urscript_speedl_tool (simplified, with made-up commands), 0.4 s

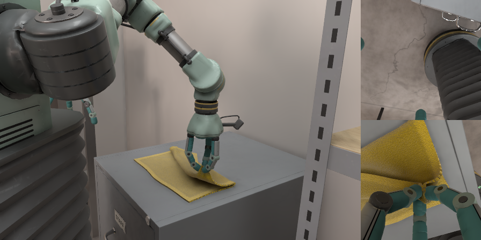R 68 326 744, 0 100 0, -38 0 -93, 4, tips 0 -6 146, 6 9 146, -12 5 147. L -336 235 883, 0 100 0, 98 0 -21, 142, tips 0 82 147, 71 -41 147, -71 -41 147. Camera 394, 0 26 97, 100 -1 0

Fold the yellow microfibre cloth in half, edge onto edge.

right: speedl(in_tool([-0.002, 0.003, -0.009, 0.00, 0.00, 0.00]), a=5)
right: rq_move(177)
right: set_thumb([0.000, 0.000, 0.000])
right: set_index([0.000, 0.000, 0.000])
right: set_middle([0.000, 0.000, 0.000])
left: speedl(in_tool([0.000, 0.000, 0.000, 0.00, 0.00, 0.00]), a=5)
left: rq_move(0)
left: set_thumb([0.000, 0.000, 0.000])
left: set_index([0.000, 0.000, 0.000])
left: set_middle([0.000, 0.000, 0.000])
